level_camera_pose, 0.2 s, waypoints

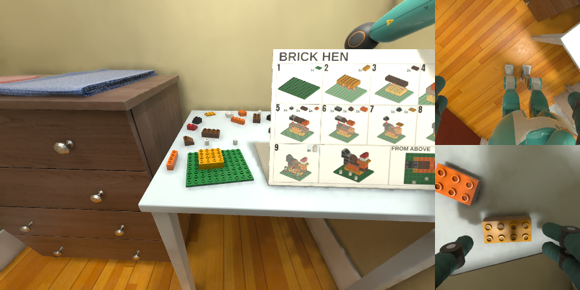R 384 203 472, 0 100 0, 96 0 -27, 74, tips 0 -46 146, 12 45 147, -12 46 146. L -264 -134 -16, 0 100 0, 70 0 72, 126, tips 0 75 145, 12 -74 147, -12 -74 147. Base. Head -46 32. Camera 257, 0 53 85, 100 0 0
R596551368500600500596500473074t500500500i500500500m500500500 L434467246500600500570500572126t500500500i500500500m500500500 B500500500 E500500

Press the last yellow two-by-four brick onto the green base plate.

R596552368500600500596500473074m500499501 E501500
